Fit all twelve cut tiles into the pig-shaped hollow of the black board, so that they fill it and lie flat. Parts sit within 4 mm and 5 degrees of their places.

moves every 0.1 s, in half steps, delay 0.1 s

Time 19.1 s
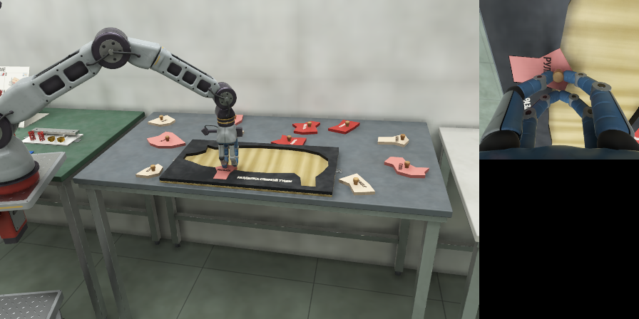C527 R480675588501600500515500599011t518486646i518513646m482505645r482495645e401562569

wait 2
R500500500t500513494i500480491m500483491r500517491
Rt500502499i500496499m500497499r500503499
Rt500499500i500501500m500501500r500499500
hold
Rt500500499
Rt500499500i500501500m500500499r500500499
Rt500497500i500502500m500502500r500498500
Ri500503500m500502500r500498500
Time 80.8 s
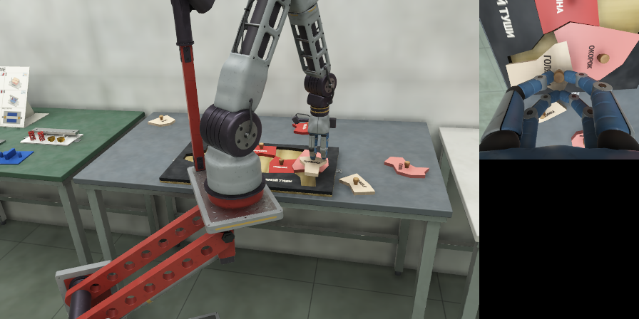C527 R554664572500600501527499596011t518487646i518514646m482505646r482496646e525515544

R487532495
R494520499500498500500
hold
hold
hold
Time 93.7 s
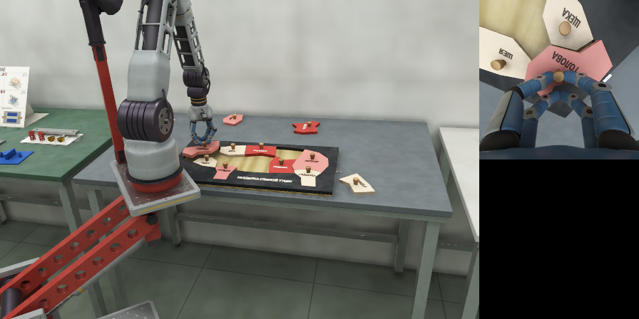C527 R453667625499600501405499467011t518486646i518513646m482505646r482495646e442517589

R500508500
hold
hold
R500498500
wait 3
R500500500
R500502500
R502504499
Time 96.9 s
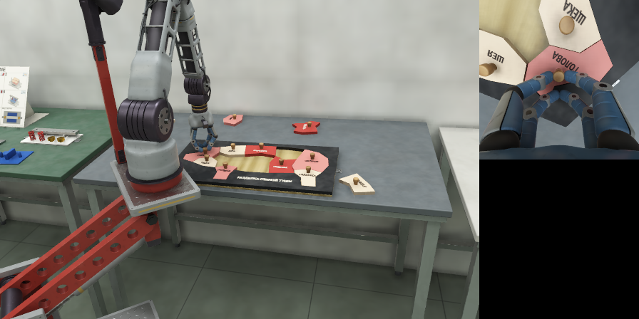C527 R453674625499600501405499467015t518484646i518515646m482507647r482493647e444522595

Rm500500499r500500499
Rt500497500i500502500m500502500r500498500
Ri500503500m500502500r500498500
Ri500502500
Rm500505500r500495500
R499494498t500497501i500503501m500510500r500489500
R499486498t500494501i500506501m500513500r500487500
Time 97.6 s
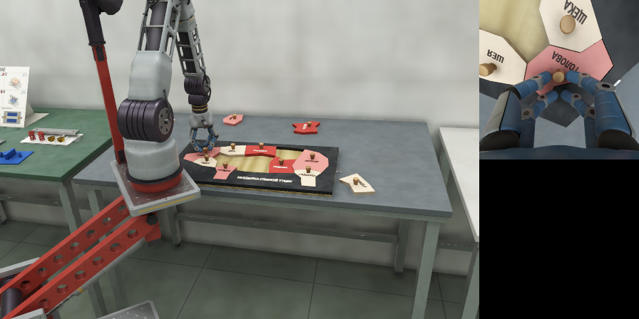C527 R453674626499600501405499467021t518481646i518518646m482511646r482489646e444522595

R500470500t500495501i500504501
R501452502t500498500i500502500r500495500
R506448515500502500500t500501500m500502500
R513462540500508500500
R524482573500516500500
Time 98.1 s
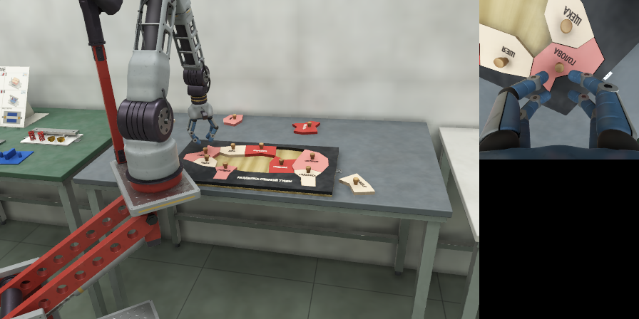C527 R454665627499600501405499468029t518477647i518522647m482522647r482478646e442517588

R534494603500522500500
R541500623498526501500
R544500630500526500500
R542500631500528500500
R542500631502528499500
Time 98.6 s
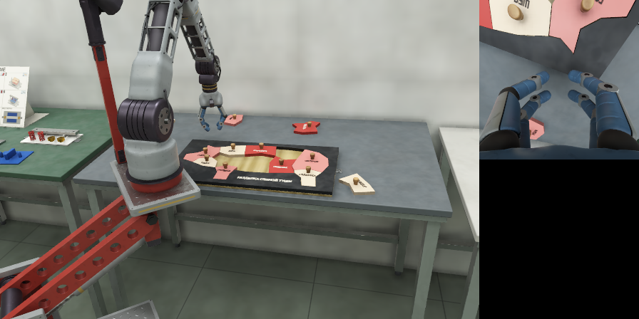C527 R462664651499600500401499486029t518477647i518522646m482522647r482478646e445524598

R544500630500528500500
R544498630502526499500
R544500630502528499500
R543498629502528499500
R543502629500528500500
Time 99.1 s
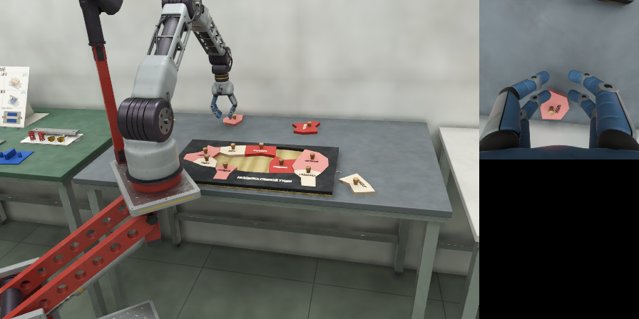C527 R474664687500600500401500513029t518477647i518522646m482522647r482478646e451540614

R544506627500526500500
R538516615502524499500
R532524592502520499500
R520526561502512499500
R512520531503506501500
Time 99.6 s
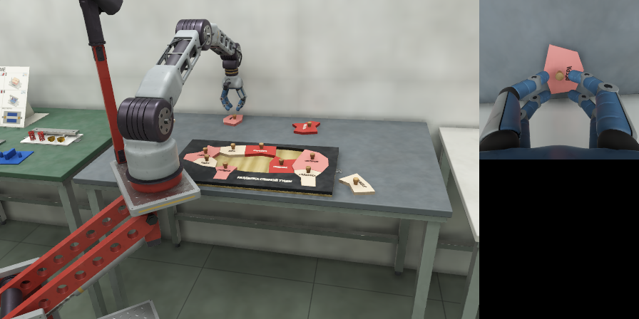C527 R483667715500600499405500533029t518477647i518522646m482522647r482478646e456568630

R502508511
hold
R500502500
R500500500
hold
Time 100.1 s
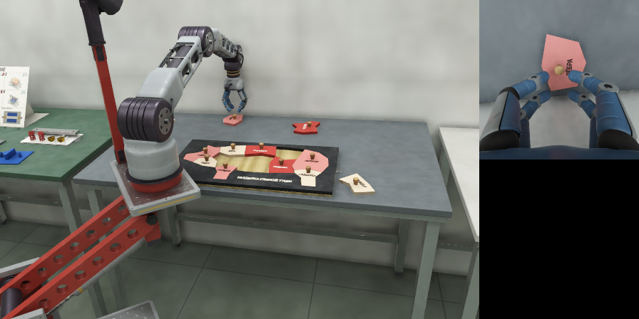C527 R484669717499600500406499534029t518477647i518522646m482522647r482478646e457574632

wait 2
R500508500
R500518500t500502500i500499500m500498500r500501500
R499530498t500505500i500495500m500495500r500505500
R500532500
R500526500t500505500i500495500m500495500r500505500
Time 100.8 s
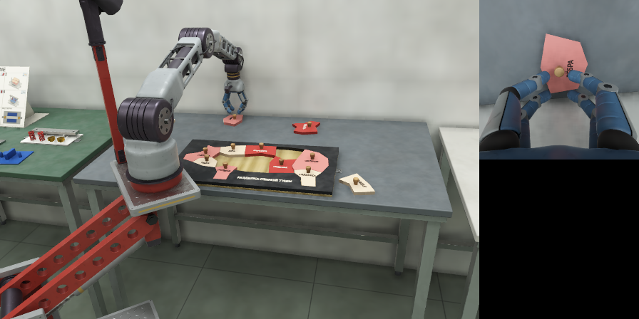C527 R484673717499600500406499534025t518480647i518521646m482521647r482479647e457576633

R500518500t501505500i500495500m500495500r500505500
Rt501505500i500495500m500495500r500505500
R500504500t500502500i500498500m500495500r500505500
Rt500499500i500500499m500495500r500505500
Rm500495500r500505500
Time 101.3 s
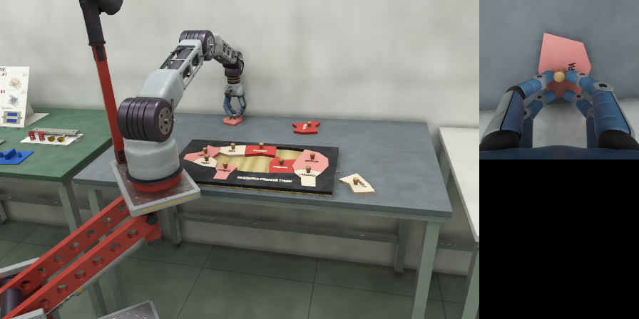C527 R484677717499600500406499534015t519485647i518516647m482513647r482487647e457578633

Rm500495500r500505500
Rm500495500r500505500
Ri500501501m500495500r500505500
Rt500510496i500489496m500489494r500511494
Rt500519492i500476490m500478487r500522487
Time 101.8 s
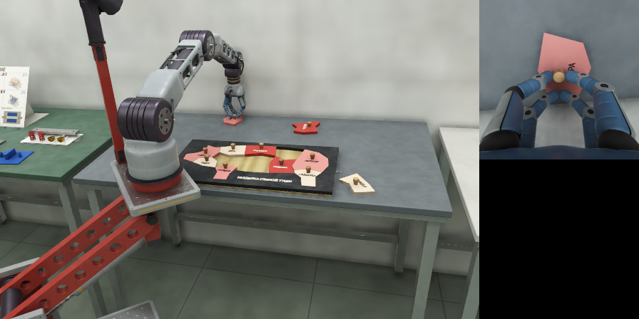C527 R484677717499600500406499534017t519484647i518517646m482507647r482493647e457578634

Rt500524488i500468483m500470480r500530480
Rt500522489
Rr500528482
hold
R500494500
R500486500
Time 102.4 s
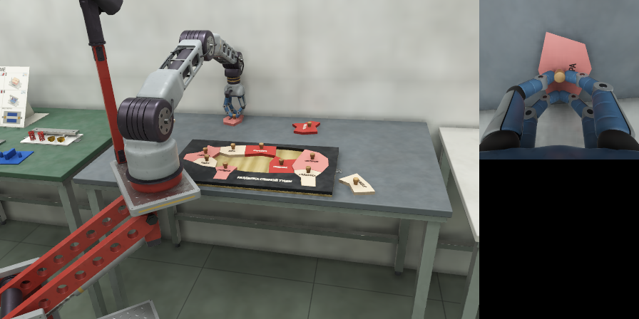C527 R484677717499600500406499534011t519488646i518515646m482505645r482495645e457578634

R501466497500504500500
R503440491500512500500
R511428470500532500500
R520436445500560500500
R526460421500584500500
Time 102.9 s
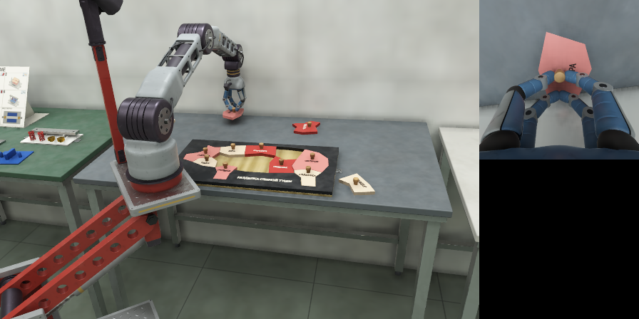C527 R485666715500600500410500543011t519488646i518515646m482505645r482495645e457569631

R528480407500600500500
R530496399498606501500
R527500394499608503500
R524500394501608502500
R519498394500610500500
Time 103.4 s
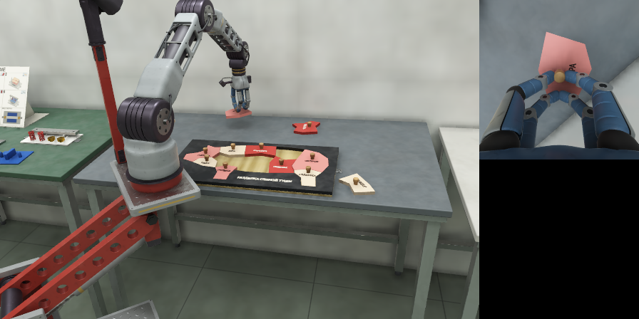C527 R491661695500600500462500593011t519488646i518515646m482505645r482495645e460548617

R518500395498610501500
R515500395498610501500
R512500397500608500500
R508500399500608500500
R507500401498610501500
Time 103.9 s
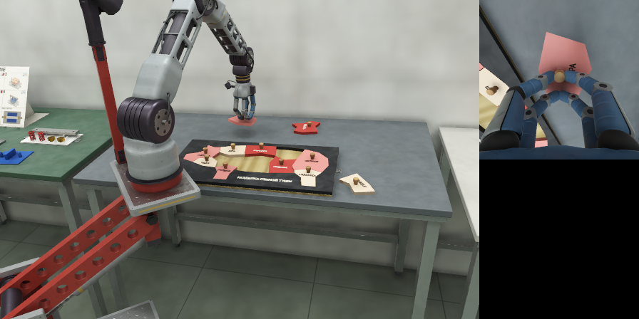C527 R496661665501600501561499579011t519488646i518515646m482505645r482495645e462534604

R503500403498610501500
R502498408500610500500
R502500411500608500500
R503500413498608501500
R503500416498610501500
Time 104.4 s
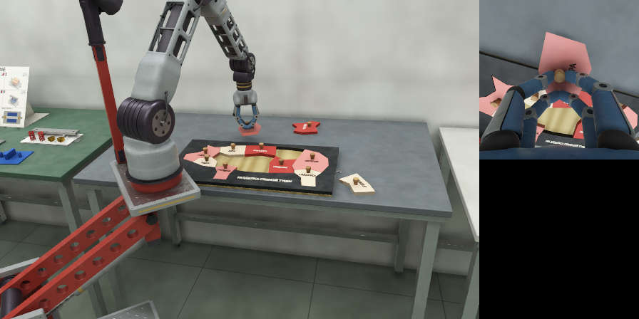C527 R497661641501600500600499497011t519488646i518515646m482505645r482495645e462525591

R505500419500610500500
R507500422500608500500
R508500424498608501500
R510500427498610501500
R513506430498606501500
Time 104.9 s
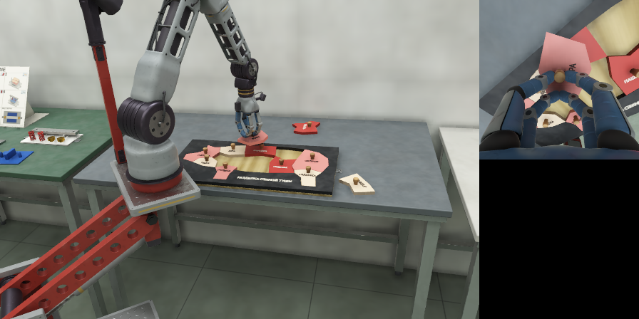C527 R498661623500600499564500423011t519488646i518515646m482505645r482495645e464520581

R515516437500598500500
R512528450500576500500
R510538469499548498500
R504538485497524499500
R501526494
